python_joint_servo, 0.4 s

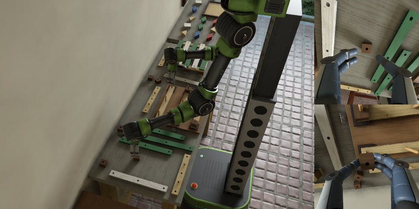R joints -22 -4 94 -35 -105 -71, 410 -151 942, 0 4 -100, 5 100 4, 25, tips 0 -20 144, 12 22 146, -12 22 146. L joints 38 11 75 36 -104 66, 448 429 931, 0 0 -100, 19 -98 0, 42, tips 0 30 145, 12 -29 146, -12 -29 146. Torso joints 837. Base. Camera 63 1356 2231, 20 -68 -70, -96 -29 0
right.servo_j([-0.377, -0.062, 1.645, -0.617, -1.838, -1.231])
right.gripper.move(0.025)
right.move_thumb(0.000, -0.020, 0.144)
right.move_index(0.012, 0.022, 0.146)
right.move_middle(-0.012, 0.022, 0.146)
left.servo_j([0.666, 0.193, 1.306, 0.632, -1.808, 1.153])
left.gripper.move(0.042)
left.move_thumb(0.000, 0.030, 0.145)
left.move_index(0.012, -0.029, 0.146)
left.move_middle(-0.012, -0.029, 0.146)
torso.move(0.837)
base.move(0.000, 0.000, 0.000)

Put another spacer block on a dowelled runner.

right.servo_j([-0.377, -0.064, 1.625, -0.614, -1.816, -1.214])
right.gripper.move(0.011)
right.move_thumb(0.000, 0.007, 0.132)
right.move_index(0.012, -0.005, 0.135)
right.move_middle(-0.012, -0.005, 0.134)
base.move(0.000, 0.000, 0.001)
